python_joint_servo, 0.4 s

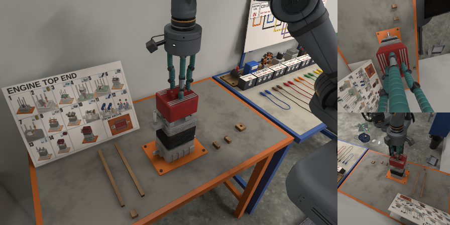R joints 15 -61 36 60 -32 102 73, 513 263 290, 0 -2 -100, -86 -51 1, 40. Torso joints 789. Base. Camera 32 593 684, 65 -39 -65, -50 -87 2
arm.servo_j([0.267, -1.067, 0.632, 1.055, -0.563, 1.776, 1.280])
arm.gripper.move(0.040)
torso.move(0.789)
base.move(0.000, 0.000, 0.000)

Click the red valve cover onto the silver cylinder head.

arm.servo_j([0.292, -1.095, 0.642, 1.074, -0.542, 1.734, 1.303])
arm.gripper.move(0.031)
